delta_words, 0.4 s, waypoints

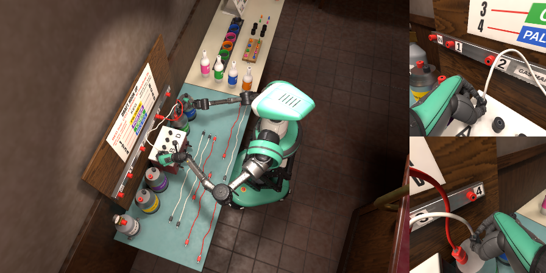R -240 1596 1005, -69 67 -28, -37 0 93, 6, tips 16 32 124, 17 60 125, 7 45 63, -10 43 56, -22 42 51. L -348 1607 684, -43 67 60, 85 7 53, 7, tips 18 -30 124, 16 -58 125, 7 -45 63, -10 -43 56, -22 -42 51. Base. Camera 1857, -4 89 45, 100 4 0

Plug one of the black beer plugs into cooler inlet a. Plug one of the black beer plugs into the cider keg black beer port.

R left 1 down 1 near 1 tipaway 0 close 6t505534484i506466481m500500500r500500500l500500500 L left 2 down 12 tipright 1 close 7t500465484i508535480m500500501r500500500l500500500 B500500500
